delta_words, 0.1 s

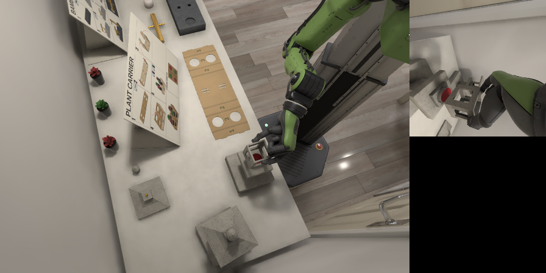R 187 695 238, -77 59 -25, 31 -1 -95, 36, tips 15 12 124, 15 80 125, 7 45 63, -10 43 56. Base. Camera 931, 3 93 38, 100 -3 0

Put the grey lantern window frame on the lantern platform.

R right 12 down 9 away 1 tipaway 1 tipright 2 close 15t501518498i502483497m500500500r500500500 B500500500
